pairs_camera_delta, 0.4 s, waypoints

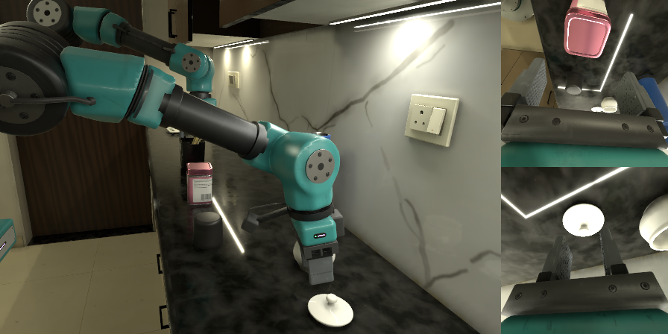R 112 168 548, 16 94 30, -8 -29 95, 40. L -153 -100 969, -2 99 16, 97 -2 24, 94. Camera 409, 4 -96 -29

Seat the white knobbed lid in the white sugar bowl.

R: position x=+34 y=+41 z=+12 rotation rx=-0.3 ry=+0.6 rz=-0.7 | L: position x=+0 y=+0 z=+0
